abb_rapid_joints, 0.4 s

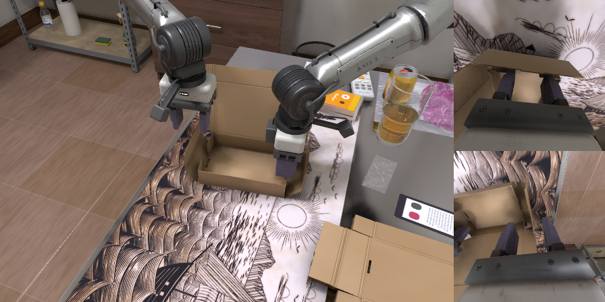R joints 90 19 -99 71 93 -82 -134, 630 -96 123, 0 0 -100, 9 -100 0, 46. L joints 93 18 -116 74 100 -67 -33, 614 104 53, 1 0 -100, 100 7 1, 48. Torso joints 235. Base. Camera 1160 153 605, -68 -22 -70, -31 95 0
T_ROB_R: MoveAbsJ [90.3,19.3,-98.7,71.0,93.1,-82.1,-133.6], vmax, fine, tool0;
T_ROB_R: g_MoveTo 46.0;
T_ROB_L: MoveAbsJ [93.1,18.3,-116.1,73.8,100.3,-66.7,-33.4], vmax, fine, tool0;
T_ROB_L: g_MoveTo 47.7;
Set_torso [234.6];
Set_base [0.0,0.0,0.0];

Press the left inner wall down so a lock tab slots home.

T_ROB_R: MoveAbsJ [86.8,24.2,-99.3,71.2,90.8,-79.1,-137.9], vmax, fine, tool0;
T_ROB_R: g_MoveTo 46.1;
T_ROB_L: MoveAbsJ [92.7,18.3,-116.4,73.9,100.1,-66.3,-33.2], vmax, fine, tool0;
T_ROB_L: g_MoveTo 48.7;
Set_torso [235.6];
Set_base [0.0,0.1,0.0];
